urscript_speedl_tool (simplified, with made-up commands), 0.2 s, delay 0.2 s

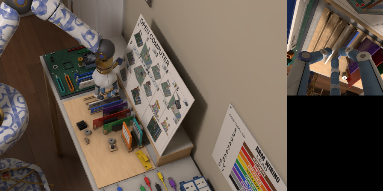R -60 1443 1136, 0 100 0, 40 0 -92, 17, tips 0 -17 147, 14 8 146, -14 8 147. Base. Camera 1516, 5 78 62, 100 -6 0

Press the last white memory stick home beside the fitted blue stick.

speedl(in_tool([0.001, 0.001, 0.006, 0.00, 0.00, 0.00]), a=5)
rq_move(224)
set_thumb([0.000, 0.000, 0.000])
set_index([0.000, 0.000, 0.000])
set_middle([0.000, 0.000, 0.000])
set_base([0.000, 0.000, 0.00])
